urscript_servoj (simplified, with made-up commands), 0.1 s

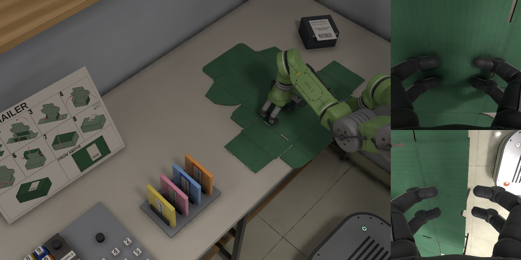R joints -35 -25 27 103 26 -110 -111, 377 -41 20, 29 0 -96, -96 0 -29, 48, tips 18 -32 131, 18 32 130, -18 32 130, -18 -32 130. L joints -15 23 12 59 38 -114 -37, 565 66 0, 1 0 -100, 0 100 0, 47, tips 18 31 130, 18 -32 130, -18 -32 130, -18 32 130. Torso joints 754. Base. Camera 23 961 1237, 44 -41 -80, -68 -73 0
right: servoj([-0.6124, -0.4375, 0.4631, 1.7961, 0.4548, -1.9246, -1.9299])
right: rq_move(158)
right: set_thumb([0.018, -0.032, 0.131])
right: set_index([0.018, 0.032, 0.130])
right: set_middle([-0.018, 0.032, 0.130])
right: set_ring([-0.018, -0.032, 0.130])
left: servoj([-0.2644, 0.4090, 0.2018, 1.0231, 0.6576, -1.9892, -0.6487])
left: rq_move(160)
left: set_thumb([0.018, 0.031, 0.130])
left: set_index([0.018, -0.032, 0.130])
left: set_middle([-0.018, -0.032, 0.130])
left: set_ring([-0.018, 0.032, 0.130])
set_torso([0.754])
set_base([0.000, 0.000, 0.0000])

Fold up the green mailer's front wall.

right: servoj([-0.6209, -0.4397, 0.4437, 1.7997, 0.4151, -1.8736, -1.9435])
right: set_index([0.018, 0.031, 0.131])
right: set_middle([-0.018, 0.031, 0.131])
right: set_ring([-0.018, -0.031, 0.131])
left: servoj([-0.2646, 0.4122, 0.1870, 1.0104, 0.6466, -1.9657, -0.6616])
left: rq_move(156)
left: set_thumb([0.018, 0.032, 0.130])
left: set_index([0.018, -0.032, 0.131])
left: set_middle([-0.018, -0.032, 0.131])
left: set_ring([-0.018, 0.032, 0.131])
